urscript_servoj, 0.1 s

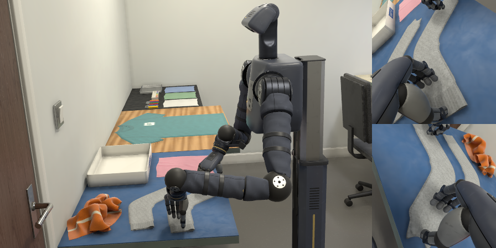R joints 8 19 -66 127 -3 -80 30, 287 47 27, 1 1 -100, 76 65 2, 48, tips 15 16 124, 21 78 125, 4 79 125, -12 79 122, -27 81 109. L joints 4 40 0 97 78 -93 -78, 409 321 27, 0 -2 -100, -6 100 -2, 48, tips 15 -15 124, 21 -78 125, 4 -79 125, -12 -79 122, -27 -81 109. Torso joints 732. Base. Camera 372 1731 748, 0 -97 -26, -100 1 -6
servoj([0.1435, 0.3243, -1.1506, 2.2240, -0.0552, -1.3978, 0.5196]) # right
rq_move(128) # right
set_thumb([0.015, 0.016, 0.124]) # right
set_index([0.021, 0.078, 0.125]) # right
set_middle([0.004, 0.079, 0.125]) # right
set_ring([-0.012, 0.079, 0.122]) # right
set_little([-0.027, 0.081, 0.109]) # right
servoj([0.0765, 0.7013, 0.0080, 1.6873, 1.3700, -1.6240, -1.3615]) # left
rq_move(126) # left
set_thumb([0.015, -0.015, 0.124]) # left
set_index([0.021, -0.078, 0.125]) # left
set_middle([0.004, -0.079, 0.125]) # left
set_ring([-0.012, -0.079, 0.122]) # left
set_little([-0.027, -0.081, 0.109]) # left
set_torso([0.732])
set_base([0.000, 0.000, 0.0000])

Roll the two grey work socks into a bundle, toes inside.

servoj([0.1333, 0.3323, -1.1538, 2.1978, -0.0648, -1.3601, 0.5246]) # right
set_thumb([0.015, 0.015, 0.124]) # right
servoj([0.0724, 0.6925, -0.0013, 1.6653, 1.3579, -1.6076, -1.3837]) # left
set_base([0.000, 0.000, 0.0003])
